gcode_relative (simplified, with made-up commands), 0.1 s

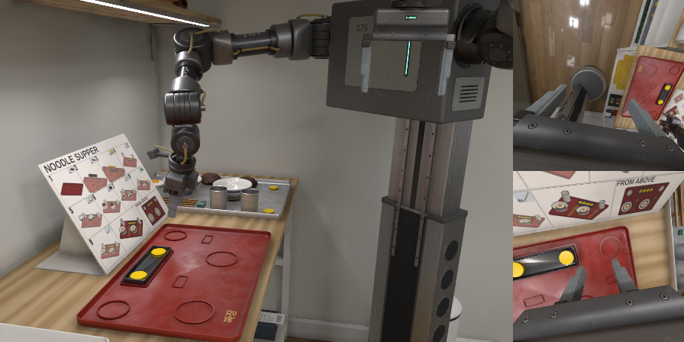R 521 -322 917, 2 -30 -96, -68 -71 20, 48. L 359 237 1274, 0 0 -100, 66 -75 0, 110. Base. Camera 979 697 1324, -56 -79 -26, -82 57 2

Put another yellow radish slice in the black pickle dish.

T1 G91 G1 X-22.0 Y-10.6 Z1.1 A0.6 B0.2 C0.0 S47.9
